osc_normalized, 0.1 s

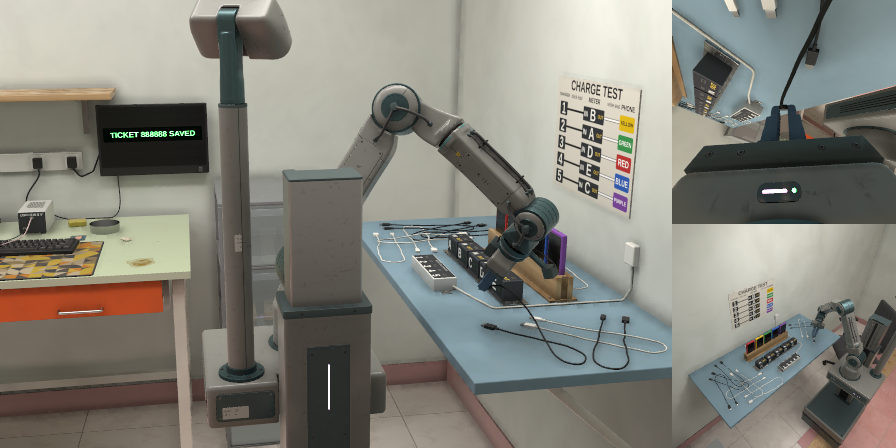R 32 -389 94, 60 20 -77, -64 70 -31, 11. Base. Camera -1577 242 670, 95 -18 -25, -18 -98 0

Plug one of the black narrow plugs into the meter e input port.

[0.083, -0.040, 0.029, -0.145, 0.069, 0.057, 1.00, 0.000, 0.000, 0.000]
